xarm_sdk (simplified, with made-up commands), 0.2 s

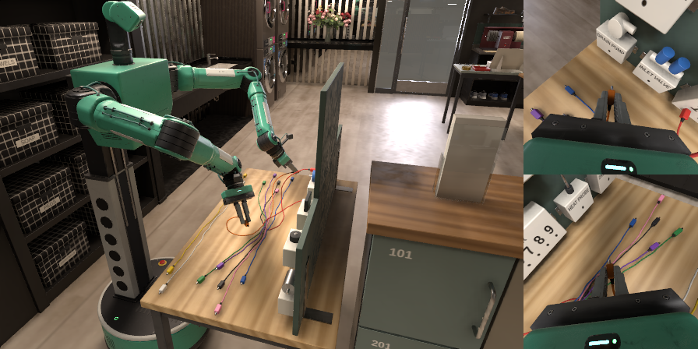R 577 -145 930, 44 -47 -77, -73 -69 1, 13. L 666 307 934, 56 34 -76, 52 -86 0, 13. Base. Camera 955 -1148 1649, -27 85 -45, 96 29 -1
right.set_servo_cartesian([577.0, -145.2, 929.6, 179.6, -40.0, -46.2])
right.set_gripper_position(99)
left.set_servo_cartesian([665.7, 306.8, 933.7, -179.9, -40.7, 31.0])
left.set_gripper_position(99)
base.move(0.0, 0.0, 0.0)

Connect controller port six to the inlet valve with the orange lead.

right.set_servo_cartesian([593.0, -121.8, 932.8, 179.6, -39.5, -36.7])
right.set_gripper_position(0)
left.set_servo_cartesian([665.2, 294.2, 936.4, -179.9, -40.7, 24.0])
left.set_gripper_position(0)
base.move(-0.1, 0.0, 0.0)
